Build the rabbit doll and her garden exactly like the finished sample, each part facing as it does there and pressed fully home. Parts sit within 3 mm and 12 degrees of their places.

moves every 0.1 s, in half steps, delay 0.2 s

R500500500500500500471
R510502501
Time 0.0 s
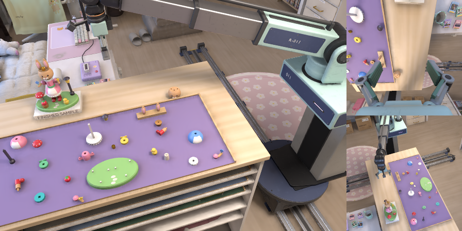C545 R434645485500600500472500596096e458595485

R526506501498504500500
R554512502496506500500
R582520504496510500500
R604528504494512499500
R620534504494514499500
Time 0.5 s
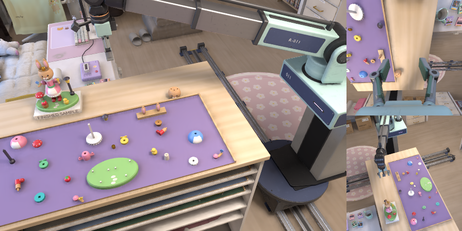C545 R440647485500600499474501597067e465596486

R627542503494514499500
R629546503492516499500
R627552503492516499500
R624556505492516499500
R622564505494514499500
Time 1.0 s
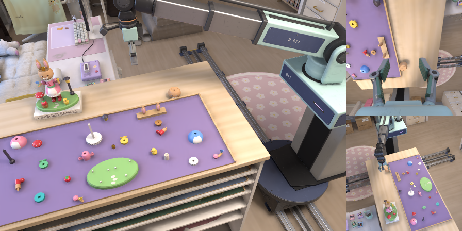C545 R465655486500600494484506599067e489604489

R618572504494514497500
R610582505494512497500
R602590504494512497500
R586598502494510497500
R568602502
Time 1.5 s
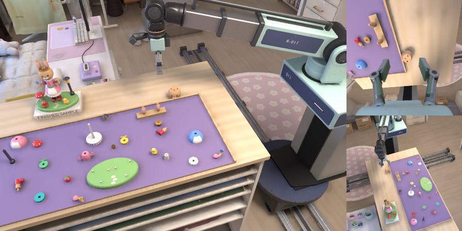C545 R488670487500599490494510599067e512618492

R546592502498504500500
R526576501
R512550501500502500500
R504528500
hold
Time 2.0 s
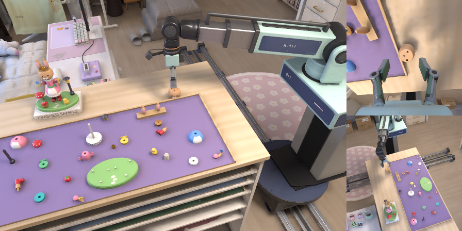C545 R498687488500599488497512599067e522633493

hold
hold
R500512500
R500524500
R500542500
R500552500
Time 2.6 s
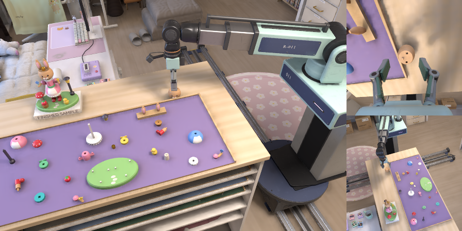C545 R498689488500599488498512599067e522635493

R500552500
R500546500
R500532500
R500520500
R500512500
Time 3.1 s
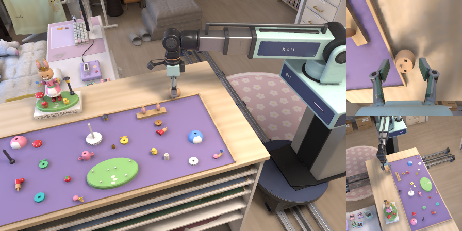C545 R498698488500599488498512599067e522643493

hold
hold
hold
R500498500500500500477
hold
hold
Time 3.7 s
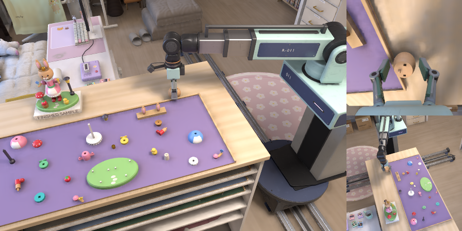C545 R498700488500599488498512599067e522644493

R500500500
hold
hold
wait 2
R500486500
R500470500
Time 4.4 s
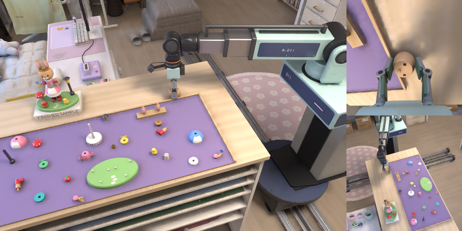C545 R498700488500599488498512599048e522644493

R503452492500496500500
R507444479500492500500
R512450449500484500500
R519464422500476500500
R524484398500468500500
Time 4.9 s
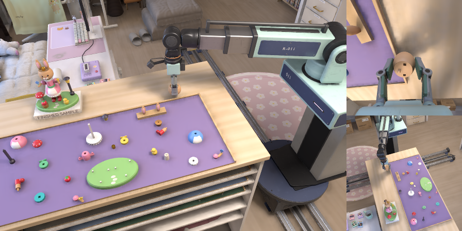C545 R498692485501599488494512599048e523637491

R528502388500462500500
R527516390500462500500
R526526400500466500500
R519530424500474500500
R512530447500484500500
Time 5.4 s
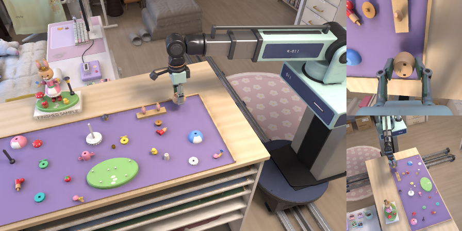C545 R504692464503599489471511595048e527637473

R508522471
R504514486500496500500
hold
hold
hold
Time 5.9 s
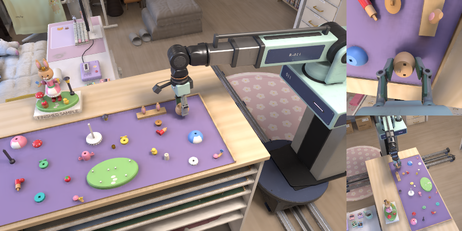C545 R505696457504599490464511593048e528641467

hold
R500504500
R500508500
R500510500
R500510500
hold
R500504500500500500515
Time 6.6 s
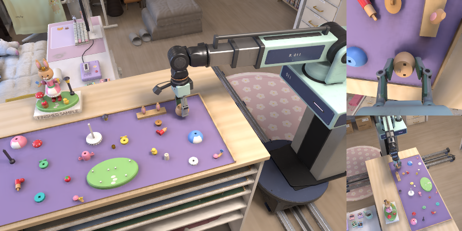C545 R505697457504599490464511593048e528642467

hold
hold
hold
hold
hold
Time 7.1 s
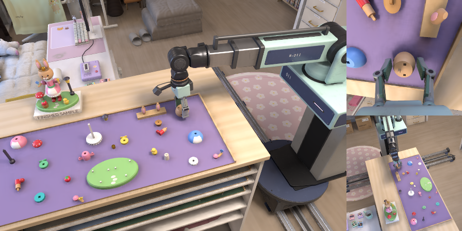C545 R505698457504599490464511593064e528642467

R500486500
R500468502
R499440506
R499418512500500500533
R499402528
R499394544500502500500
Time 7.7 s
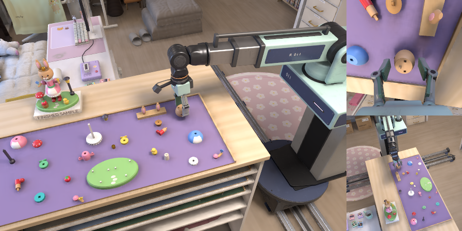C545 R505692458504599490464511593064e528636468

R499396562502502500500
R497402576
R496416584504502500500
R496432584
R497456572502502500500
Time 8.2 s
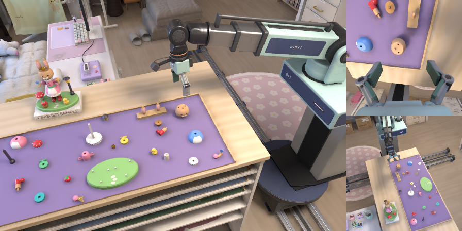C545 R505672468504599490465510593096e527619477

R498476554502502500500
R500490534
hold
hold
hold
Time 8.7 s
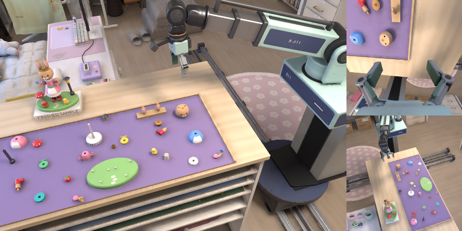C545 R504665480503600492466509594096e527614485

hold
hold
B500505500
B500513500
B500523500
B500533500
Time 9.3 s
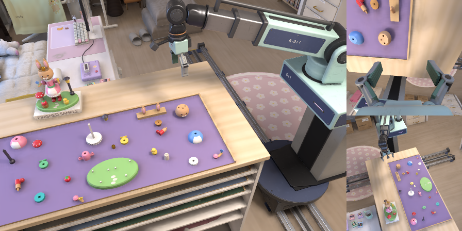C545 R505665479503600492466509594096e527614483

B500541500
B500549500
B500556500
B500562499
B500566499
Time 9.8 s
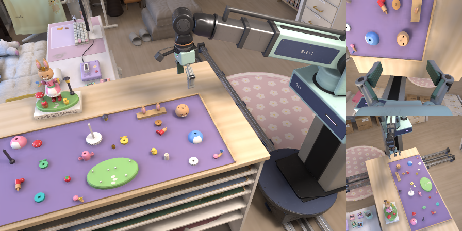C545 R511665457503600492466509594096e534614462

B500569500
B500571500
B500572500
B500571499
B500569499
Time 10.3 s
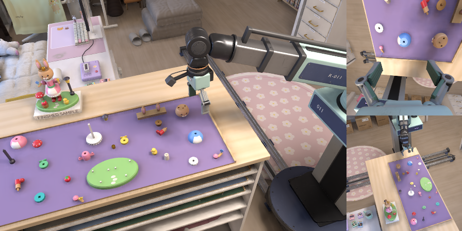C545 R521665422503600492466509594096e544614427

B500565500
B500561500
B500555500
B500549500
B500541500
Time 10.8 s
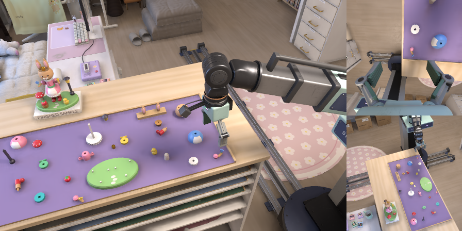C545 R531665390503600492466508594096e553614395

B500532500
B500522500
B500513500
hold
hold
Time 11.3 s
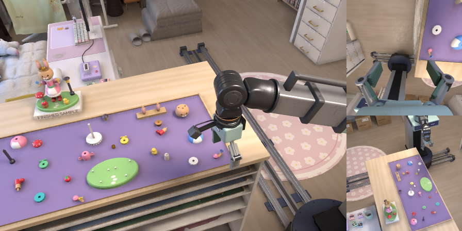C545 R535665376503600492466508594096e558614381

hold
hold
hold
R499490512
R498482530
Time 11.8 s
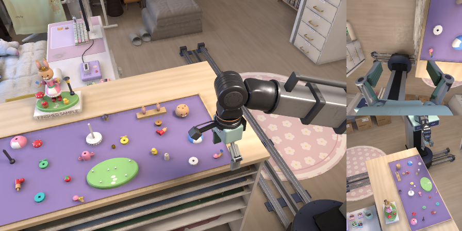C545 R535665376503600492466509594096e558614381

R497480562502502500500
R495488590504504500500
R494502614
R495516628506504503500
R496526634
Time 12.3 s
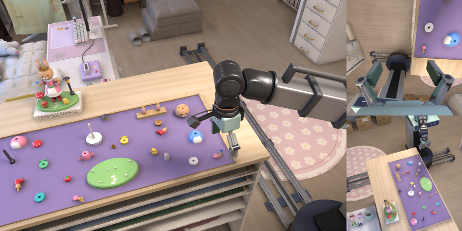C545 R534662388503600493467507594096e557612390

R496534634506504503500
R494542632506504501500
R494550630506504501500
R493556628506504501500
R495562624506504503500
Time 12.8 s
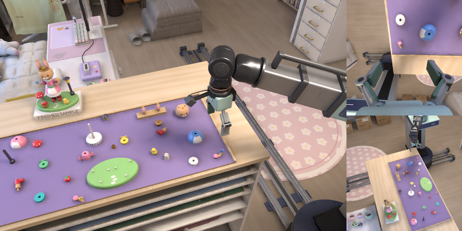C545 R533669414501600496470504595096e556618411

R494572618506504503500
R497582610
R497590594504502500500
R497594574504502500500
R498582548
